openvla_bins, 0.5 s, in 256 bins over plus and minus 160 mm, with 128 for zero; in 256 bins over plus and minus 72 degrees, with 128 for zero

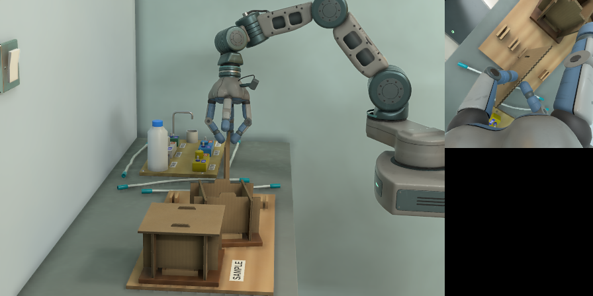R 14 -28 1967, -3 100 -7, -100 -3 7, 13, tips 0 -16 157, 124 0 138, 0 16 157, -124 0 138. Base. Camera 651, 1 -97 -26

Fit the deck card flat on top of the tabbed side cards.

128 132 129 128 128 128 12 128 131 128 128 128 128 128 124 128 128 128 128 128 128 128
